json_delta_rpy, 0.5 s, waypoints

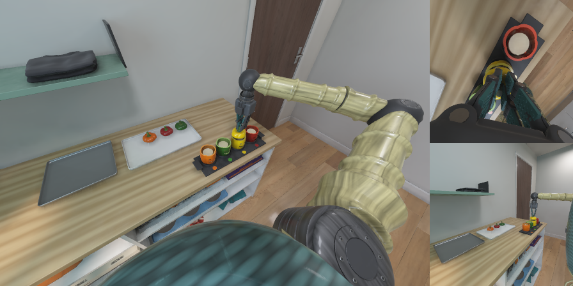R 565 -448 970, 0 0 -100, -95 -30 0, 10. Base. Head -29 45. Camera 121 -41 1437, 61 -34 -71, -49 -87 0

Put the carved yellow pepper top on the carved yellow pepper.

{"arm": {"position": {"x": -2.1, "y": -2.7, "z": -4.7}, "rotation": {"roll": -0.1, "pitch": 0.0, "yaw": 0.2}, "grip": 0.06}}
